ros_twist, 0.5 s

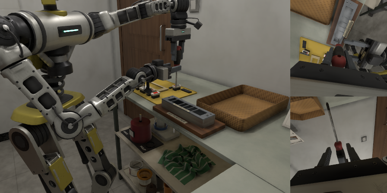R 410 260 1029, 46 89 1, -89 46 1, 48. L 421 281 1068, 0 0 -100, -46 -89 0, 32. Base. Camera 611 -598 1246, -34 86 -37, 93 36 -2

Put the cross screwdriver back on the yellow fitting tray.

right_twist: {linear: {x: 0.018, y: 0.034, z: 0.000}, angular: {x: 0.00, y: 0.00, z: 0.00}}
right_gripper: {position: 0.048}
left_twist: {linear: {x: 0.000, y: 0.000, z: 0.000}, angular: {x: 0.00, y: 0.00, z: 0.00}}
left_gripper: {position: 0.000}
cmd_vel: {linear: {x: 0.000, y: 0.000}, angular: {z: 0.000}}
